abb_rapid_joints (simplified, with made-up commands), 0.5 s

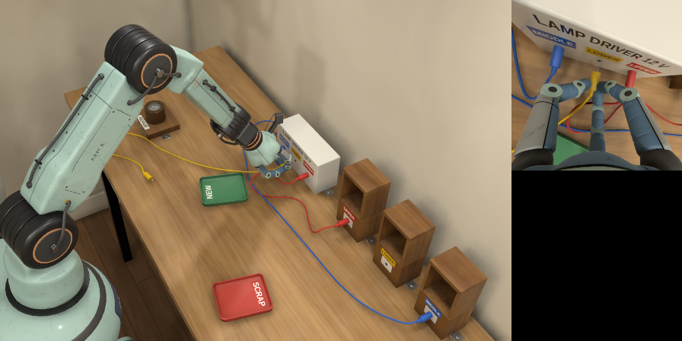R joints -14 35 106 87 -12 25, 596 106 45, 55 -5 -83, -20 -98 -7, 5, tips 0 -18 146, 6 4 146, -4 5 142. Torso joints 290. Base. Camera -18 -844 1155, 35 62 -71, 87 -49 -1
MoveAbsJ [-13.9,35.4,106.2,87.2,-11.8,25.3], v10, fine, tool0;
g_MoveTo 4.5;
Set_thumb [0.0,-17.8,145.5];
Set_index [5.9,3.9,146.3];
Set_middle [-3.8,4.6,142.4];
Set_torso [289.6];
Set_base [0.0,0.0,0.0];

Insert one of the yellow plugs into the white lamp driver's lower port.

MoveAbsJ [-13.6,36.5,103.6,93.3,-11.5,18.7], v50, fine, tool0;
g_MoveTo 20.5;
Set_thumb [0.0,6.3,132.4];
Set_index [-23.2,-14.1,118.3];
Set_middle [18.2,-10.4,123.3];
